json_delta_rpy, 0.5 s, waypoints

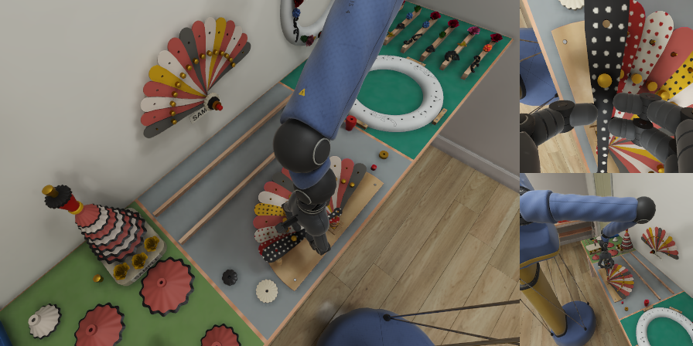R 504 -56 864, 0 0 -100, 96 -29 1, 13, tips 0 -21 158, 15 16 160, -15 13 160. Base. Camera 377 166 1590, 40 -32 -86, -72 -69 -8

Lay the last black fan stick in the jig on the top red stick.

{"arm": {"position": {"x": -0.4, "y": 0.2, "z": -14.7}, "grip": 0.00, "thumb": {"thumb_x": 0.0, "thumb_y": 2.8, "thumb_z": -1.5}, "index": {"index_x": 0.0, "index_y": -2.3, "index_z": -0.8}, "middle": {"middle_x": 0.0, "middle_y": -2.6, "middle_z": -1.4}}}
